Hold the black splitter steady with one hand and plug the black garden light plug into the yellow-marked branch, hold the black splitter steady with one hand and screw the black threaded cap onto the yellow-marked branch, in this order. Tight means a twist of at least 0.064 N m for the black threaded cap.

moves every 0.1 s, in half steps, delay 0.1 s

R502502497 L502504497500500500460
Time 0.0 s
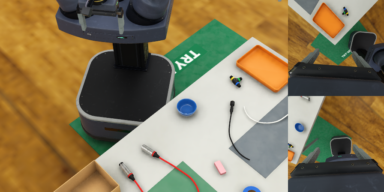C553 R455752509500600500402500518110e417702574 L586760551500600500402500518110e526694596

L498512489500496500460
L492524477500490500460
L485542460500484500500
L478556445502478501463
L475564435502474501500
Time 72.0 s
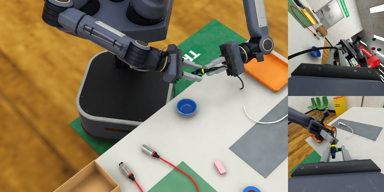C553 R533792495589547501495511401035e416754534 L538788496415493448472422556014e575737577

L500502497
hold
hold
L501504498499502502526
hold
hold
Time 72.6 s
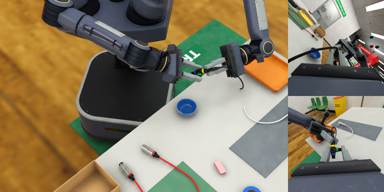C553 R533792495589546501495511401035e416754534 L538788496414490450474424560014e576740576

hold
hold
L502504497
L505506506
L513512524
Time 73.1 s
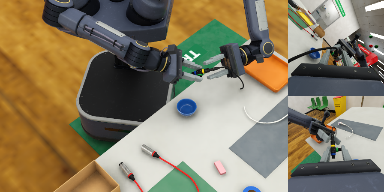C553 R533792495589547501495512401035e416754534 L537788496414489450475424560040e576740576

L524504539
L536480550
R510512497499500504500 L538454544
R521528498498504513500 L532438530
R532550496497506522500 L526440516500500500500
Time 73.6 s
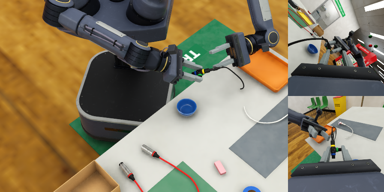C553 R534793495588548501495511401035e417754534 L544784506414490450474424560040e575734583

R537570497492510531500 L517454507
R531586498493510537500 L512474501
R517590500493510537500 L506490499
R500578497494510533500
R490558497495508524500
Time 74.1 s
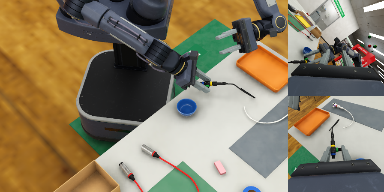C553 R541811496571570492486504401035e436752540 L548773509414490450474424560040e570727586

R490538497497504515500
L502504497
hold
hold
R504504498500500500522
hold
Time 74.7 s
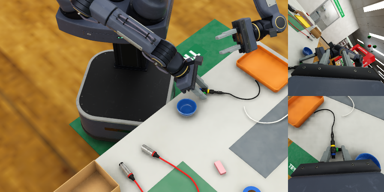C553 R539819496562578488482499402035e441751543 L547772509414490450474424560040e570727586

R502504497
hold
hold
hold
R502500497
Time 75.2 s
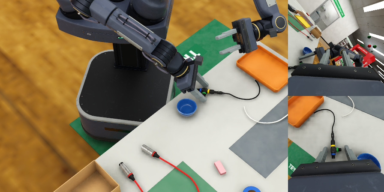C553 R539819496562577488482499402057e441751543 L547773509414490450474424560040e570727586

R500484497
R494462498
R487440501
R482424502
R477418501
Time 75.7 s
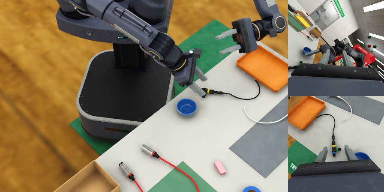C553 R536808496562577487482499402057e439746544 L547773509414490450474424560040e570727586

R477428501
R483442500502500501500
R490462500
R497482498
hold
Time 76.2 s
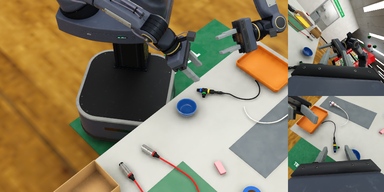C553 R531792497562578488482499402057e433734547 L547773509414490450474424560040e570727586

R502504497
hold
hold
hold
hold
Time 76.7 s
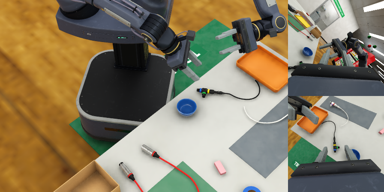C553 R531792497562578488482499402057e432734547 L547773509414490450474424560040e570727586

hold
hold
hold
hold
hold
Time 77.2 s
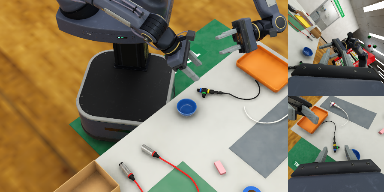C553 R531792497562578488482499402057e432734547 L547773509414490450474424560040e570727586

done
